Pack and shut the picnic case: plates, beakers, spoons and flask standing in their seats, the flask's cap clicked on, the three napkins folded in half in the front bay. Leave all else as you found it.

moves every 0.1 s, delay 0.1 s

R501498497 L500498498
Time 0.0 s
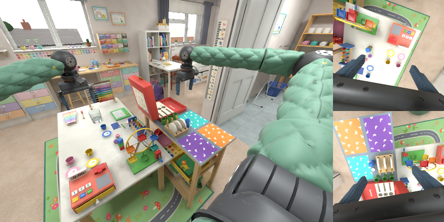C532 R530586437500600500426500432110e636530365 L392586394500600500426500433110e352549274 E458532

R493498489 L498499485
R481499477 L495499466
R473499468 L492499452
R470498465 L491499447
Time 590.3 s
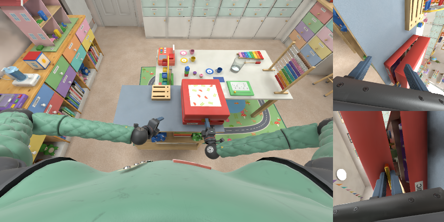C561 R570702344500508600500600492012e667618290 L492694333543567560539426555080e348623302 E500560

hold
R499498499
hold
R499501499501500500500
R499503499
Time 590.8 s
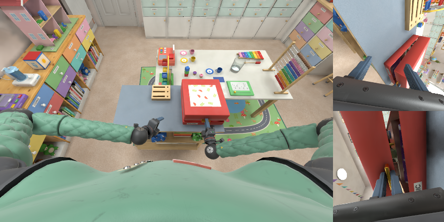C561 R570703344500508600500600492012e667618290 L492694333543567560539426555080e348623302 E500560

R499505498502500500500
R499506498503500500500
R499507498503500500500
R500507498503500500500e492507505
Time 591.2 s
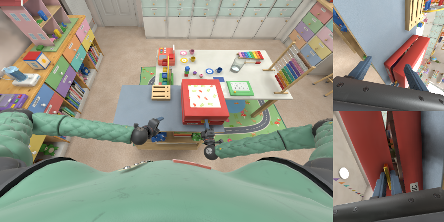C561 R570706344500505600500600495012e666621290 L492694333543567560539426555080e348623302 E500560

R500506498503500500500
R499506499502500500500
R499506499
R500505499501500500500
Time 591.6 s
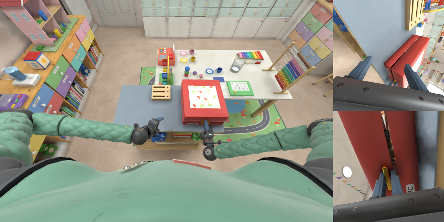C561 R570708344500501600500600499014e663623291 L492694333543567560539426555080e348623302 E500560

R500504499501500500500
hold
hold
hold
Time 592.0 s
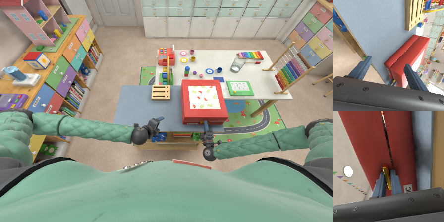C561 R571710344500499600500600501013e663625291 L492694333543567560539426555080e348623302 E500560

R499502499
R499503499
R499503499
R499503499
R499503499
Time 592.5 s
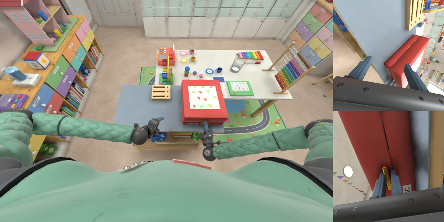C561 R570710344500499600500600501013e662625291 L492694333543567560539426555080e348623302 E500560

R499503499
hold
hold
R499504499
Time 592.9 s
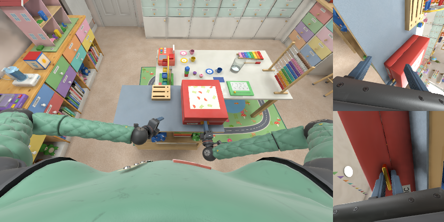C561 R571711344500499600500600501015e662626291 L492694334543567560539426555080e348623302 E500560

R499505499499500500507
R499506499
R499507499
hold
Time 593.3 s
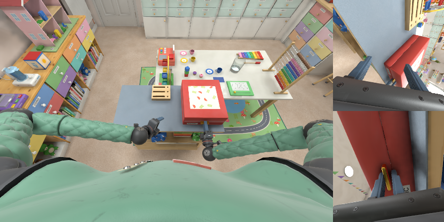C561 R571711345501498600500600502017e662626291 L492694334543567560539426555080e348623303 E500560

hold
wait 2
R500504499
R499501499
R499499499
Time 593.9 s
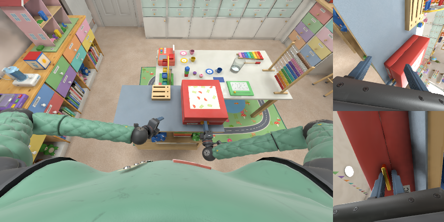C561 R571711345501498600500600502017e662626291 L492694334543567560539426555080e348623303 E500560

R499498499
R499497499
R499495499
R499495499
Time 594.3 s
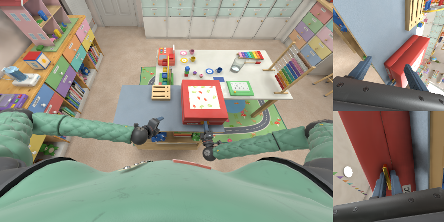C561 R570710344500500600500600500012e662625290 L492694333543567560539426555080e348622302 E500560

R500495499
Re499498505
hold
hold
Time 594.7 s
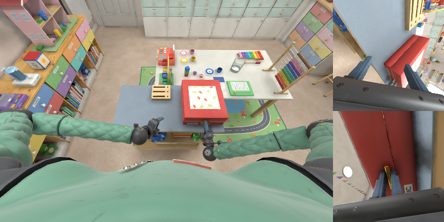C561 R570709344500500600500600500013e663624291 L492694333543567560539426555080e348622302 E500560

hold
R499499500501500500507
R499501500501500500513
hold
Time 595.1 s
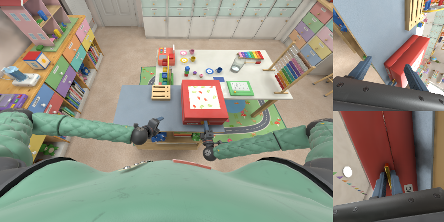C561 R570709344500500600500600500012e663624291 L492694333543567560539426555080e348622302 E500560

R500501499
hold
R499499498500500500504
R499498493
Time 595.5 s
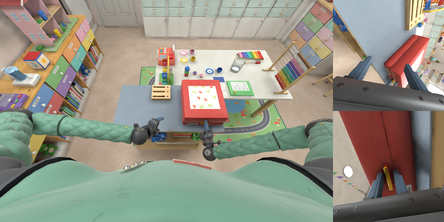C561 R571710344500499600500600501026e662625291 L492694333543567560539426555080e348622302 E500560

R499498487500500500506
R500498481
R500497478500500500508
R502494478498500500500e504497495
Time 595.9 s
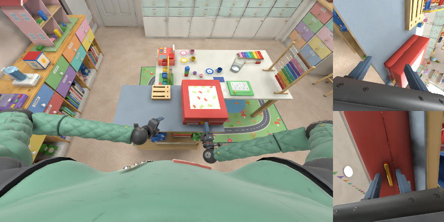C561 R570709339500500600500600500036e663625289 L492694333543567560539426555080e348622302 E500560

R503491480496500500511
R507485483492500500500
R509481484488500500512
R511478485486500500500
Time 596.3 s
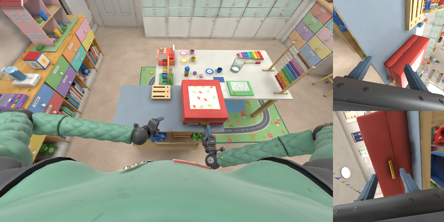C561 R572706331500507600500600493055e667622285 L492694333543567560539426555080e348623302 E500560

R512476485484500500511e525464489
R512475485484500500500e525462488
R512476485485500500509e524463485
R510479486487500500500e520468485
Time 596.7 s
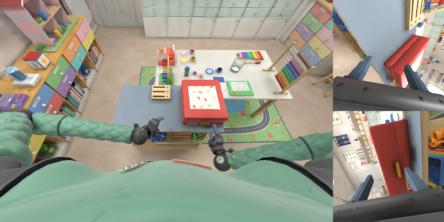C561 R577697325501529596499596471078e678607280 L492694333543567560539426555080e348623302 E500560

R508481488489500500503
R506486491492500500500
R503490494495499500500
R501494497
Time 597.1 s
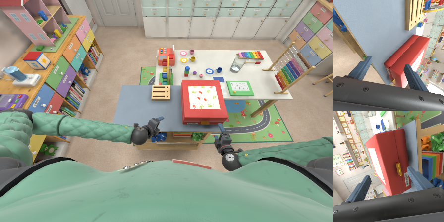C561 R581689320501544590500590456090e685596273 L492694333543567560539426555080e348623302 E500560

hold
hold
hold
hold
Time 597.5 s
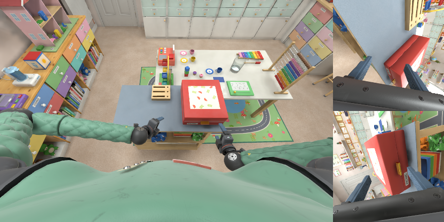C561 R582688320500546589500589454090e686594272 L492694333543567560539426555080e348623302 E500560

hold
hold
hold
hold
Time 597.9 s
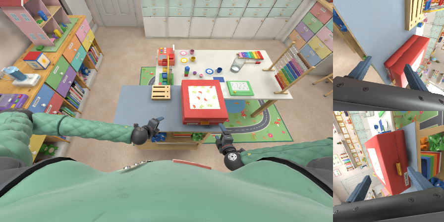C561 R582688320500546589500589454090e686594272 L492694333543567560539426555080e348623302 E500560

hold
hold
hold
hold
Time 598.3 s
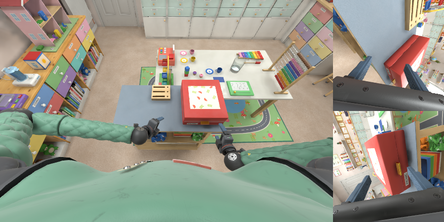C561 R582688320500546589500589454090e686594272 L492694333543567560539426555080e348623302 E500560

done
